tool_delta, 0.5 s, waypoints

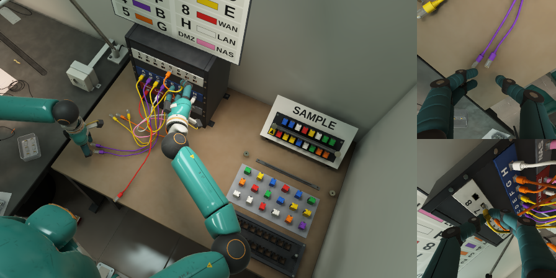R -53 874 598, 3 24 97, -59 79 -17, 12, tips 0 -7 145, 12 11 144, -12 33 147. L -386 1111 498, -1 100 0, 35 0 -94, 31, tips 0 25 145, 12 -23 146, -12 -24 147. Base. Camera 1171, 3 90 43, 100 -3 0

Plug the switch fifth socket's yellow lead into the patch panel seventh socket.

R503493502500499500488t500514493i500479489m500500500 L500500500500500500501t500500500i500500500m500500499 B500500500
